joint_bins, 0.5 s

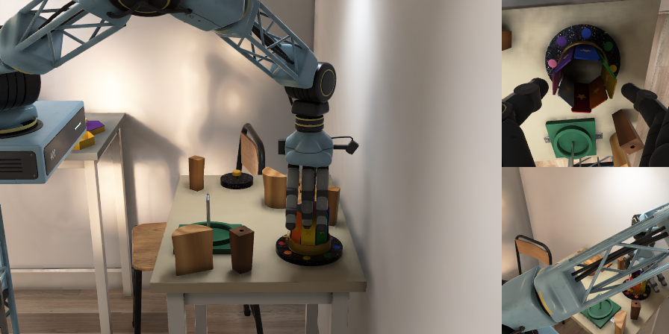R joints 43 61 62 108 111 -58 -31, 696 -1 905, 1 -3 -100, -13 -99 3, 99, tips 0 -62 176, 30 122 159, 0 60 178, -30 125 157. Torso joints 555. Camera 561 -1280 1462, 1 94 -34, 100 -1 -1

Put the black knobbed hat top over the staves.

132 121 135 128 136 122 123 167 128 128 128 128 128 127 128 128 128 128 128 128 128
